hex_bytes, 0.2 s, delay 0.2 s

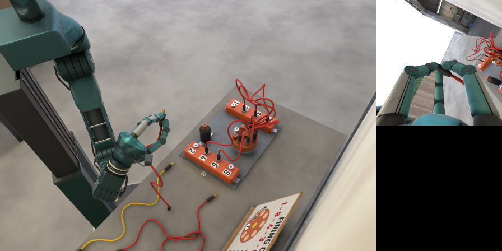R -127 611 534, 65 -11 75, -4 98 18, 13, tips 0 -12 152, 14 8 153, -14 8 152. Base. Camera 1180, -6 77 64, 100 8 0

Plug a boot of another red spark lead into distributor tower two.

83793496A6E88377C4FFF800800800800800800800800800800800800
